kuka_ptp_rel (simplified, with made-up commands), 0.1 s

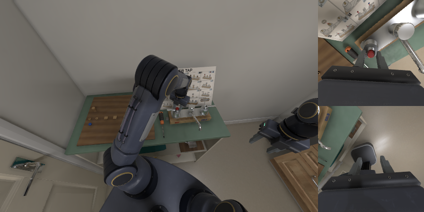R joints 20 0 22 109 -21 73 22, 358 -272 1130, 0 1 -100, -23 -97 0, 53. L joints -38 47 -36 90 7 53 -5, 505 116 987, 0 0 -100, -19 -98 0, 31. Torso joints 577. Base. Head 25 52. Camera 41 31 1584, 56 27 -78, 43 -90 0

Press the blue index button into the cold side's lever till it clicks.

L: PTP_REL {A1 -0.34, A2 -0.98, A3 -0.27, A4 0.06, A5 -0.21, A6 0.78, A7 0.21}
